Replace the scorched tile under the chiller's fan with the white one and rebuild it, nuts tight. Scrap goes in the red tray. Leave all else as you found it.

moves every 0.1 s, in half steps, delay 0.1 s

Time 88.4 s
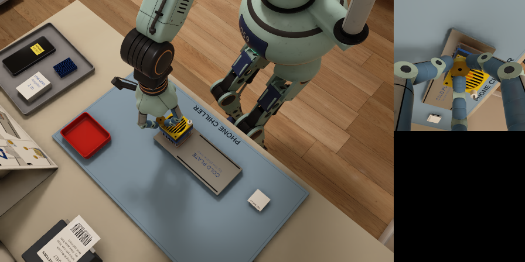C562 R482690361500600500573500569018t500483646i516509647m486508646e523573415

hold
Rt500508497i486493493m513496494
R500498502500510500500t500503499i495497498m505499498
R500500502500552500500t500499500i501500500m499501500
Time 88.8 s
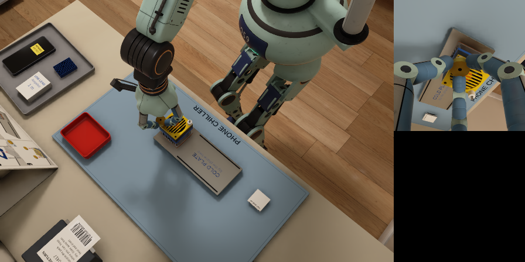C562 R482690361500600500574500567019t500483646i516508647m485508646e523573415

R500500500500594500500t500497500i503502500m497502500
R500500500500612500500t500495500i504503500m496502500
R500500500500616500500t500494500i505504500m495503500
R500500500500616500500t500496500i503503499
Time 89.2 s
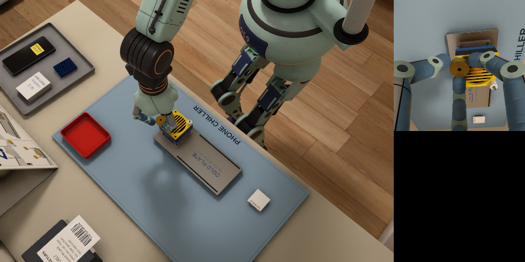C562 R482690361500600500600500496028t500477646i520511647m481510646e523573415

R500500500500616500500
R500500500500616500500
R500500500500614500500
R500500500500614500500
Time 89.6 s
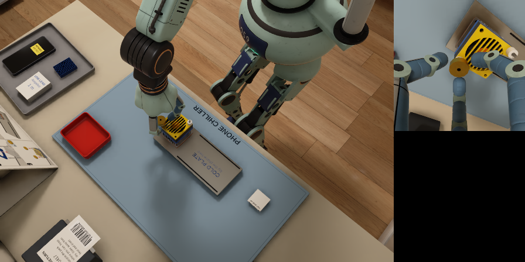C562 R482690361500600500561500420033t500475646i521513646m479512646e523573415

R500500500500616500500
R500500500500614500500
R500500500500614500500
R500500500500616500500
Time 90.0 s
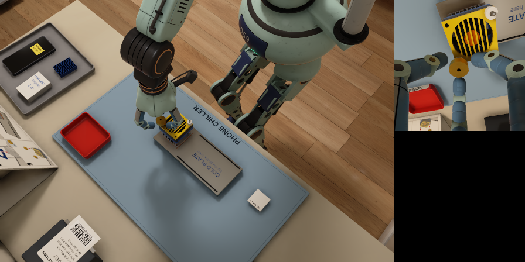C562 R482690361500600500477500403033t500475646i521513646m479512646e523573415

R500500500500616500500
R500500500500616500500
R500500500500614500500
R500500500500614500500
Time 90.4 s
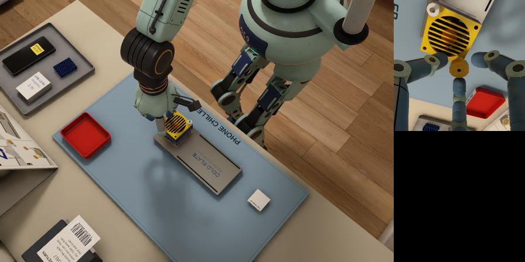C562 R482690361500600500410500456033t500475646i521513646m479512646e523573415

R500500500500612500500
R500500500500614500500
R500500500500616500500
R500500500500616502500
